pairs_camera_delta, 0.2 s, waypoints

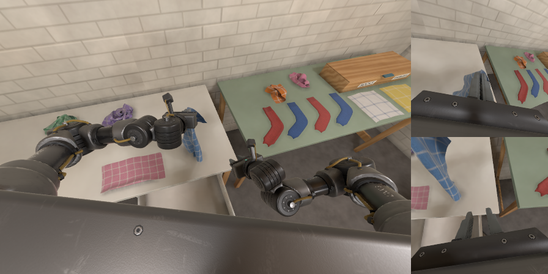R 128 96 640, -23 -6 97, 92 -34 20, 30. L -72 -101 617, 15 -43 89, 99 3 -16, 2. Base. Head 6 57. Camera 1598, 0 -54 -84

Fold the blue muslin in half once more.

R: position x=+23 y=+5 z=+5 rotation rx=-0.7 ry=+0.1 rz=-0.1 | L: position x=-2 y=-11 z=-19 rotation rx=+4.2 ry=+1.1 rz=+0.7 grip=+3 | head pan=+0.1 tilt=+0.0
